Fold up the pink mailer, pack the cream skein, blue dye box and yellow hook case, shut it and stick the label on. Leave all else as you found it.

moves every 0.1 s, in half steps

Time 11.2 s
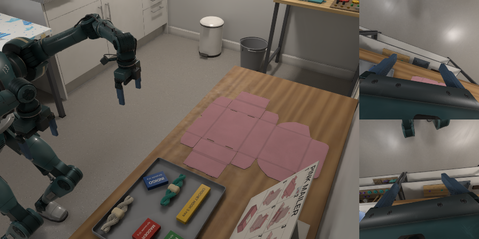C540 R383690436500600500541500591110e332646383 L448682499500600500541500591110e408639561

hold
R500494500 L500494500
R500480500e500482500 L500480500e500482500
R500466500e500464500 L500464500e500464500
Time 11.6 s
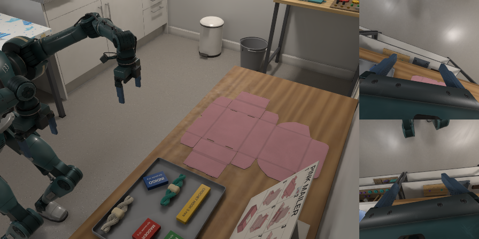C540 R383687436500600500541500591110e332645383 L448679499500600500541500591110e408637561

R500460500e500456500 L500458500e500456500
R500466500e500462500 L500466500e500462500
R500478500e500476500 L500478500e500476500
L500492500
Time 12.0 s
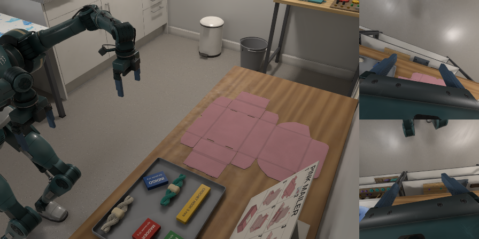C540 R383681436500600500541500591110e332637383 L448673499500600500541500591110e408629561

hold
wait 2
R500498500
B501501500
B503504499
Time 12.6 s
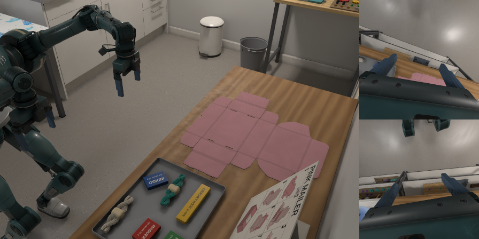C540 R383681436500600500541500591110e332637383 L448673499500600500541500591110e408630561

B505507499
B506509499
B508512499
B510514498
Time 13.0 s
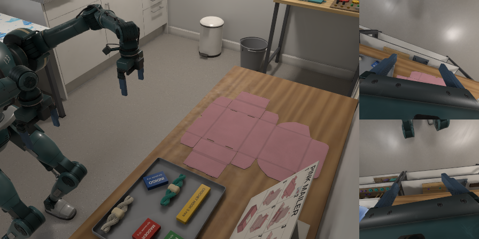C540 R387681438500600500541500591110e336637385 L452673501500600500542500591110e412629563

B512517497
B514519497
B515522497
B517524496
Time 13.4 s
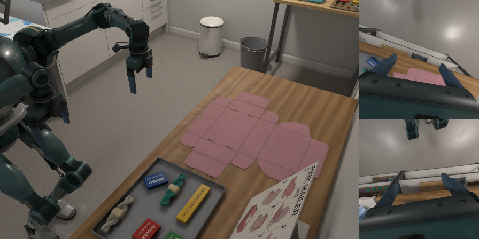C540 R395681443500600500542500591110e343637390 L461673505500600500542500591110e421629567

B518526496
B520528496
B521530496
B522531495
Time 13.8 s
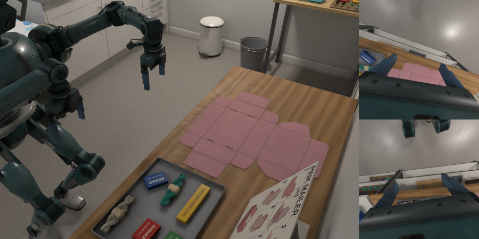C540 R406681449500600500543500590110e354637397 L473673510500600500543500590110e434629573

B523533495
B525535495
B526536495
B526537494
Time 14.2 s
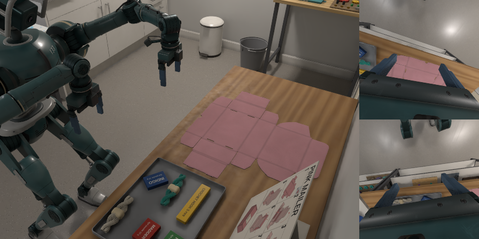C540 R421681457500600500544500590110e368637405 L489673517500600500545500589110e450629580

B527538494
B528539494
B529540494
B529541494
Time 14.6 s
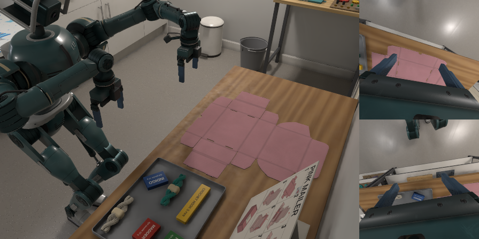C540 R438681465500600500546500589110e384637414 L506673523500600500546500589110e469629588

B529541494
B528541494
B528541494
B529541494
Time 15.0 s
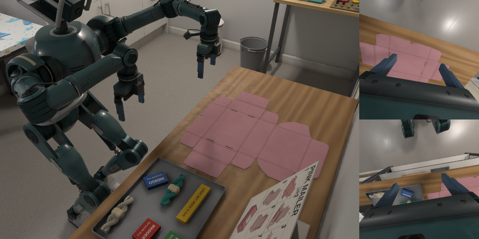C540 R453681472500600500547500588110e401637424 L523673530500600500548500588110e489629596

B529540494
B528539494
B527539494
B527538495
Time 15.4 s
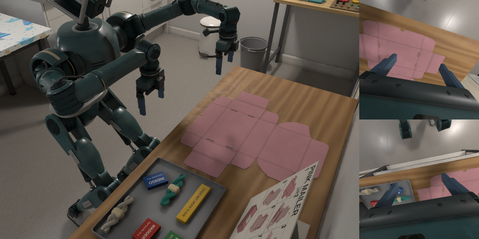C540 R473681481500600500549500587110e417637433 L543673537500600500550500587110e509629603

B527537495
B525535495
B524534494
B523533495
